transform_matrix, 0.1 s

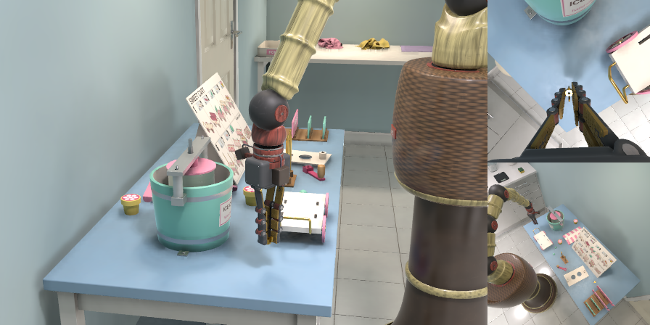R 549 443 86, 1 0 -100, -68 -74 0, 14. Base. Camera 542 1639 662, 4 -94 -33, -100 -5 0
matrix: 0.735 -0.678 0.006 0.549 -0.678 -0.735 0.001 0.443 0.003 -0.005 -1.000 0.086; gripper: 0.014
base: 0.000 0.000 0.000

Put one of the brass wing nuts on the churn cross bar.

matrix: 0.837 -0.547 0.005 0.560 -0.547 -0.837 0.001 0.441 0.003 -0.004 -1.000 0.133; gripper: 0.000
